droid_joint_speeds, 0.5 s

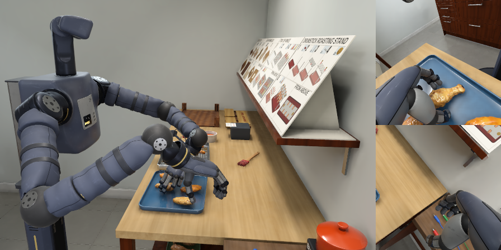R joints 36 51 -13 101 65 -76 -5, 584 -335 1068, 13 6 -99, 90 42 14, 54, tips 15 12 125, 21 81 126, 5 81 126, -13 81 121, -27 84 109. L joints 70 17 -86 77 112 -75 -53, 431 -26 924, -29 12 -95, 38 92 0, 53, tips 15 -12 124, 24 -81 125, 6 -81 126, -10 -40 66, -21 -39 59. Torso joints 751. Base. Camera 607 -1060 1471, -9 96 -28, 99 10 1

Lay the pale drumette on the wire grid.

[0.00, 0.00, 0.00, 0.00, 0.00, 0.00, 0.00, 0.45, 0.000, 0.000, 0.000, 0.000, 0.000, 0.000, 0.000, 0.000, 0.000, 0.000, 0.000, 0.000, 0.000, 0.000, 0.000, 0.00, 0.00, 0.00, 0.00, 0.00, 0.00, 0.00, 0.55, 0.000, -0.010, 0.000, 0.000, 0.010, 0.000, 0.000, 0.010, 0.000, 0.000, 0.000, 0.000, 0.000, 0.000, 0.000, 0.000, 0.000, 0.000, 0.000]
